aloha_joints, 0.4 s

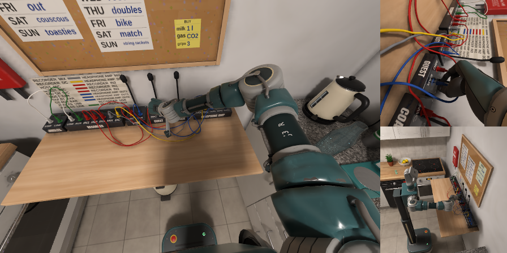R joints 91 13 -123 83 12 -32 40, 682 81 999, 75 -19 -64, 25 97 0, 0, tips 14 37 125, 16 59 126, 7 44 66, -10 42 58, -21 41 53. Torso joints 812. Base. Head -7 52. Camera 130 -11 1526, 61 -7 -79, -12 -99 0
[1.586, 0.235, -2.147, 1.449, 0.209, -0.561, 0.700, 0.00, 0.014, 0.037, 0.125, 0.016, 0.059, 0.126, 0.007, 0.044, 0.066, -0.010, 0.042, 0.058, -0.021, 0.041, 0.053, 0.812, 0.000, 0.000, 0.000, -0.121, 0.900]

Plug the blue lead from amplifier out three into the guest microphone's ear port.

[1.579, 0.235, -2.145, 1.447, 0.204, -0.563, 0.701, 0.00, 0.016, 0.047, 0.122, 0.018, 0.048, 0.123, 0.007, 0.044, 0.065, -0.010, 0.042, 0.058, -0.021, 0.041, 0.052, 0.812, 0.000, 0.000, 0.000, -0.120, 0.900]
